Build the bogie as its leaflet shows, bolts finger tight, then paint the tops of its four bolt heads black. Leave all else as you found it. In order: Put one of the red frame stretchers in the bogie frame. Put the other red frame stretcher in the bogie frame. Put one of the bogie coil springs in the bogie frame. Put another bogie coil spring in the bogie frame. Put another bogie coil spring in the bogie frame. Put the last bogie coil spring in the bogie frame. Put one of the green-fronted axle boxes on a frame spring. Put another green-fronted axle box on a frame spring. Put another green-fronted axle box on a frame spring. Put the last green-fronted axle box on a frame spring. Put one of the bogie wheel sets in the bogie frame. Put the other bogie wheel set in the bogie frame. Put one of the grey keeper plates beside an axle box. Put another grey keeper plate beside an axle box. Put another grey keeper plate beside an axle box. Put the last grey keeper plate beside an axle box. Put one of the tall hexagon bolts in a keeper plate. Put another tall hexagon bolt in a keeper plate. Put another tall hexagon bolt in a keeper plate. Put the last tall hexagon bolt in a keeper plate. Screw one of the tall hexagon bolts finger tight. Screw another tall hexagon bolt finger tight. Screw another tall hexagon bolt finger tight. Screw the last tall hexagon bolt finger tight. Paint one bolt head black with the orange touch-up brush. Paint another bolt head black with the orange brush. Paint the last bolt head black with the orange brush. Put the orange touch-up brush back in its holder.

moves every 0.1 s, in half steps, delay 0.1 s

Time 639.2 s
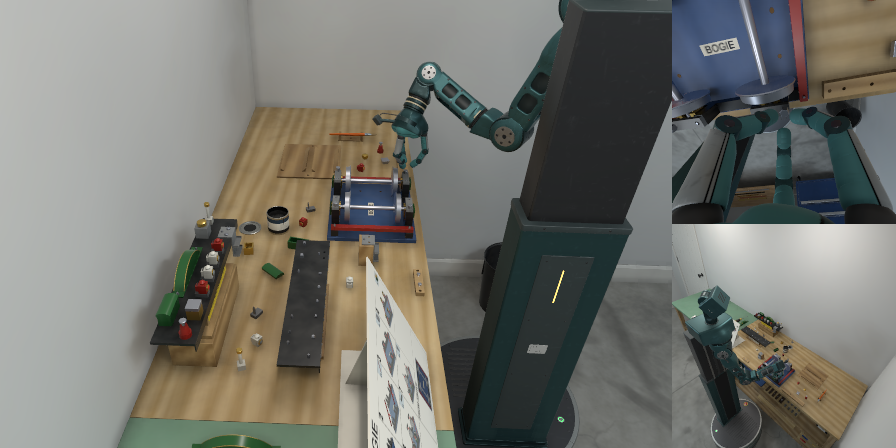C536 R553685585500600500568500573017t500483653i515509653m485509652e614648559

R501480498
R493458499
R459440499500504500500
R425438495500508500500
R399440494500512500500
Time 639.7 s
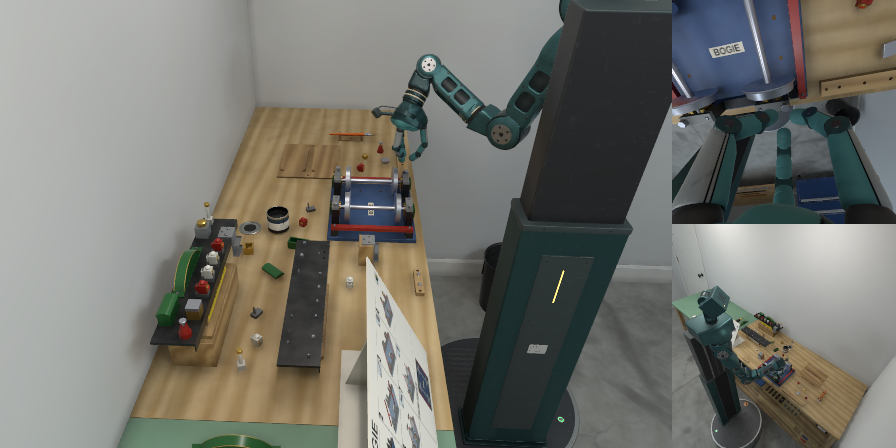C536 R548676585500600500569500572017t500483653i515509653m485509652e606645562

R393444494500514500500
R393446494500514500500
R399448494502514501500
R419458493502512501500
R443470495502510501500
